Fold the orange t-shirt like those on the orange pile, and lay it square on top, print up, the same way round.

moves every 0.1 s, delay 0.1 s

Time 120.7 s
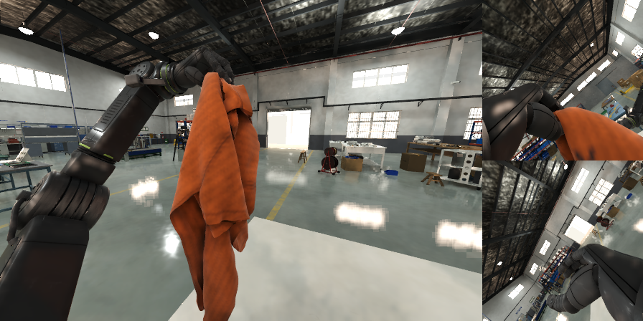C510 R597525290425473560564491576036t512515604i518564605m504563605r490565602l477566592e604521175 L493477331577557473446582519000t514468605i519456606m504458606r490462603l476460592e424531313 E528510

hold
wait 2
R499499499
hold
hold
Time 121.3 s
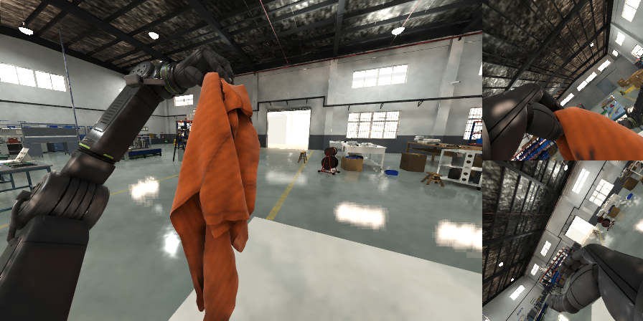C510 R597525290425472560564491576036t512515604i518564605m504563605r490565602l477566592e605522175 L493477331577557473446582519000t514468605i519456606m504458606r490462603l476460592e424531313 E528510

R499499499
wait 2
R499500499
Re513520495
Re523540490
Re530557489
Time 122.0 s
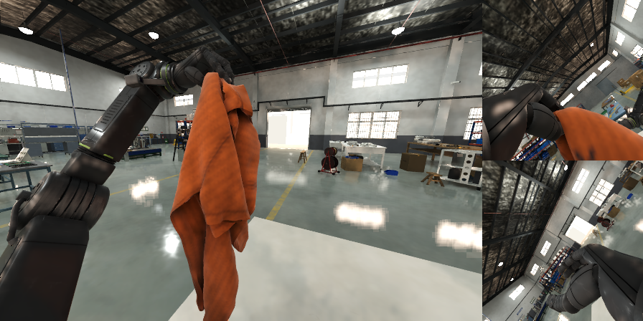C510 R596525290425472560564491576036t512515604i518564605m504563605r490565602l477566592e606523175 L493477331577557473446582519000t514468605i519456606m504458606r490462603l476460592e425531313 E528510

Re529562494
Re527566499
Re523565505
Re518560509
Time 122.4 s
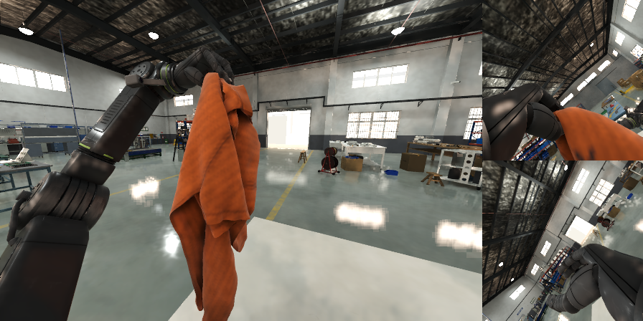C510 R596526290425472560564491576036t512515604i518564605m504563605r490565602l477566592e616544172 L493477331577557473446582519000t514468605i519456606m504458606r490462603l476460592e424531314 E528510

Re511547509
hold
hold
hold
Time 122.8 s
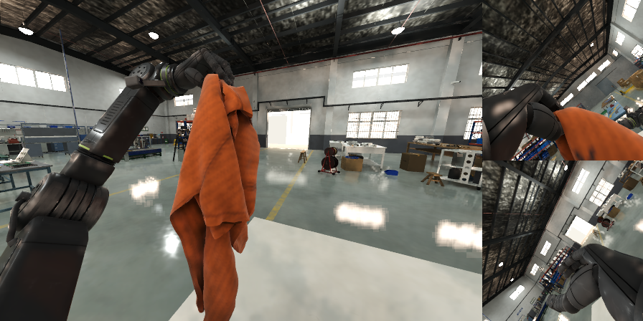C510 R596526290425472560564491576036t512515604i518564605m504563605r490565602l477566592e621562175 L493478330577557473446582519000t514468605i519456606m504458606r490462603l476460592e424532313 E528510

R499499498
hold
hold
hold
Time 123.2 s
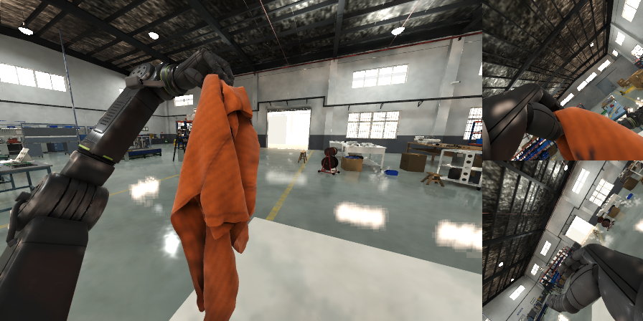C510 R597526290425472560564491576036t512515604i518564605m504563605r490565602l477566592e621562175 L493478331577557473446582519000t514468605i519456606m504458606r490462603l476460592e424532313 E528510

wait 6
Re500499500
Re500502500
Re501504502
Re501503502
Re501502501
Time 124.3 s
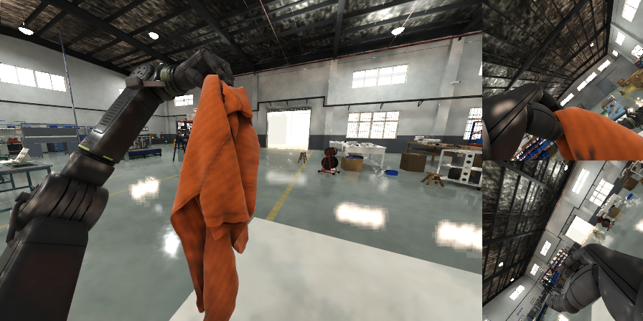C510 R597526290425472560564491576036t512515604i518564605m504563605r490565602l477566592e621563175 L493478330577557473446582519000t514468605i519456606m504458606r490462603l476460592e424532313 E528510

Re501501501
Re501501501
Re501501501
Re501501501
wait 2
R501496495505498504500
R502492492510496508500e504526507
R504490489513495511500e504543511
R505489487515495512500e502546516
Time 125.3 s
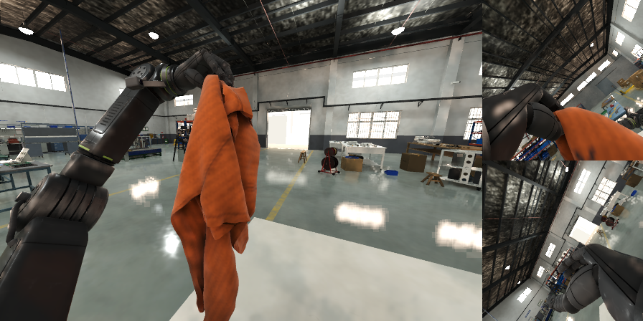C510 R597525289425464556563490577036t512515604i518564605m504563605r490565602l477566592e622567176 L493478330577557473446582519000t514468605i519456606m504458606r490462603l476460592e424532313 E528510

R506491486515495512500e500544513
R506491486515496511500e498538514
R504495490510497508500e498526510
R502496494e499513506
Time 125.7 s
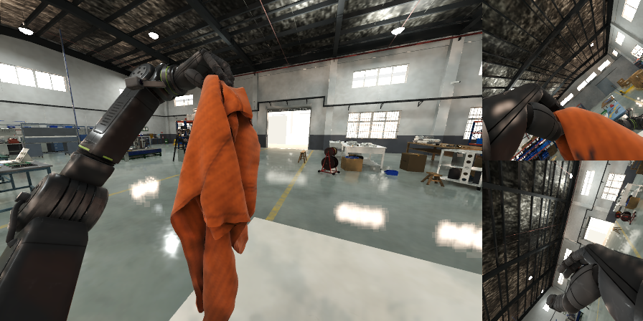C510 R600521284429445544560485578036t512515604i518564605m504563605r490565602l477566592e622582181 L493478330577557473446582519000t514468605i519456606m504458606r490462603l476460592e423532313 E528510

hold
R499499498
hold
hold
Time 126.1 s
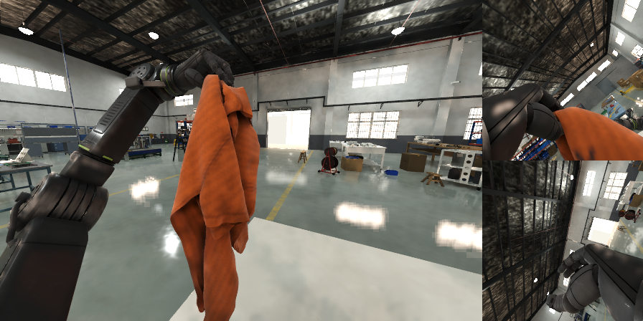C510 R600520283430442542560484578036t512515604i518564605m504563605r490565602l477566592e621585182 L493478330577557473446582519000t514468605i519456606m504458606r490462603l476460592e424532313 E528510

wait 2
R500508505494501499500
R501517512487502499500
R502525516483503499500
R503527516482503499500
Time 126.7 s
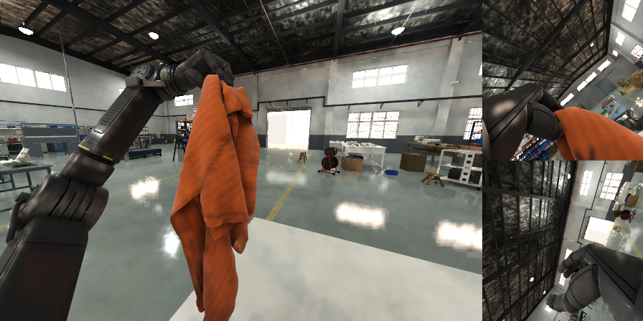C510 R600523285430445546561489579036t512515604i518564605m504563605r490565602l477566592e621585182 L493478330577557473446582519000t514468605i519456606m504458606r490462603l476460592e424532313 E528510

R503528515481503499500
R503528513481503498500
R503529511481503498500
R503528509482503499500
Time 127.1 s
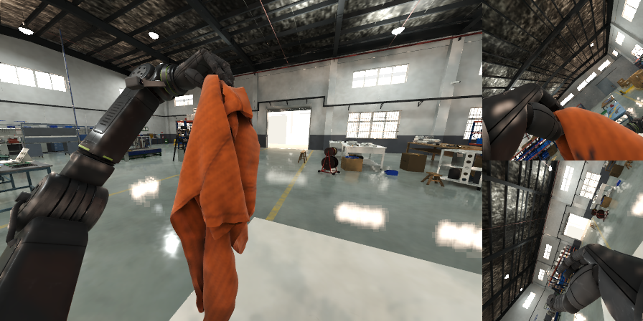C510 R601533292431458559563506577036t512515604i518564605m504563605r490565602l477566592e621585182 L493478330577557473446582519000t514468605i519456606m504458606r490462603l476460592e424532313 E528510

R502519506487502499500
R500509502
hold
hold
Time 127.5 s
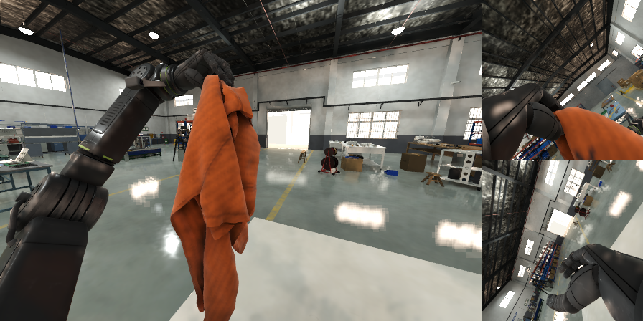C510 R602541295432470567565517574036t512515604i518564605m504563605r490565602l477566592e622582180 L493478330577557473446582519000t514468605i519456606m504458606r490462603l476460592e424532313 E528510

hold
R517504508500501504500e502502508
R533508519500501508500e504511520
R533511534499497510500e504531544
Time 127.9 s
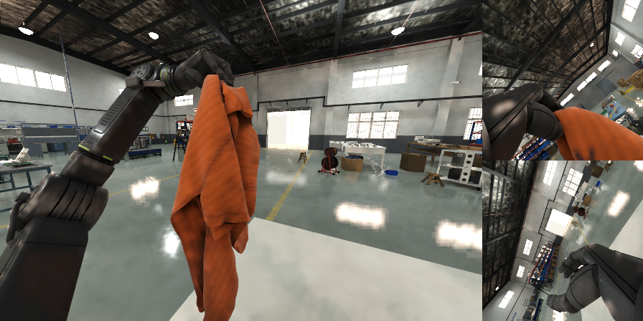C509 R605542297433469568565519573036t512515604i518564605m504563605r490565602l477566592e622582181 L493478330577557473446582519000t514468605i519456606m504458606r490462603l476460592e424532314 E528510

R517512546498491509500
R493508553498484506500
R473502554499480503500
R459495547501479499500
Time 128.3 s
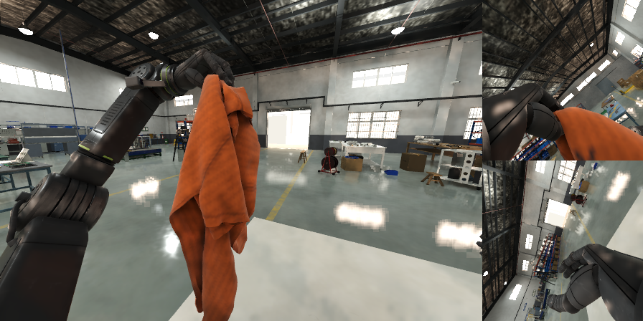C510 R610546312429463560553527580036t512515604i518564605m504563605r490565602l477566592e622594200 L493478331577557473446582519000t514468605i519456606m504458606r490462603l476460592e423532313 E528510

R452491540502479497500
R448488534503480495500
R446485530503480494500
R445483525504480493500
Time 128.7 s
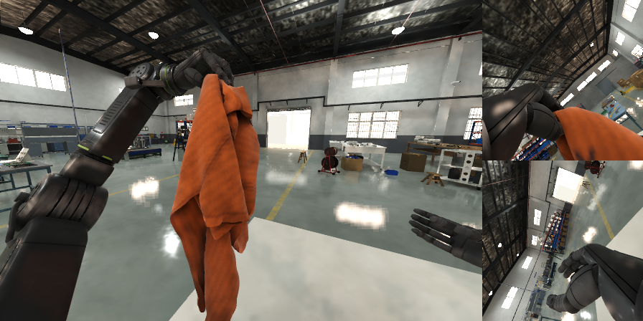C510 R593543326415465539532523592036t512515604i518564605m504563605r490565602l477566592e617599225 L493478330577557473446582519000t514468605i519456606m504458606r490462603l476460592e424532313 E528510

R445483521505480493500
R443482516505481492500
R442481512506481492500
R441481508506482491500
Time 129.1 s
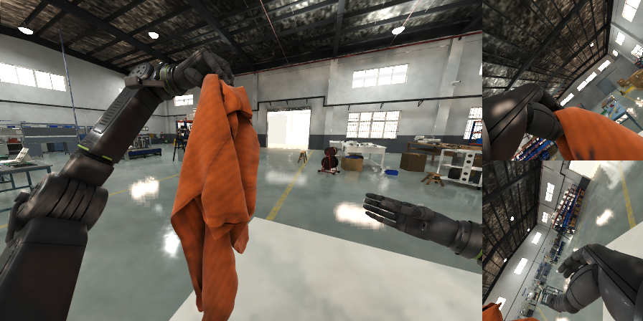C510 R573537333405471515510516598036t512515604i518564605m504563605r490565602l477566592e610596243 L493478330577557473446582519000t514468605i519456606m504458606r490462603l476460592e423532313 E528510

R442481505507482491500
R442482502507482491500
R442482499507482491500
R443483496508482491500
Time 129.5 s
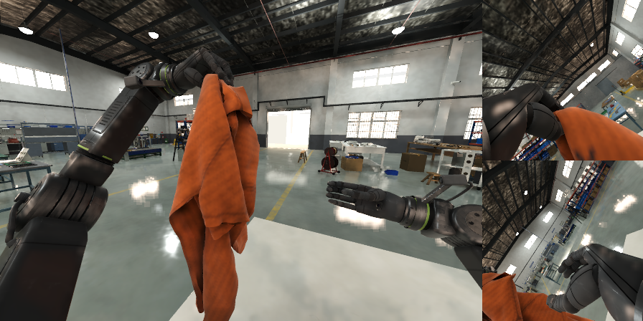C510 R552531334402482491489508599036t512515604i518564605m504563605r490565602l477566592e602589257 L493478330577557473446582519000t514468605i519456606m504458606r490462603l476460592e424532313 E528510

R444485494508482490500e475474527
R446489492508483490500e480471522
R451494492506485491500e482474518
R467497494504490494500
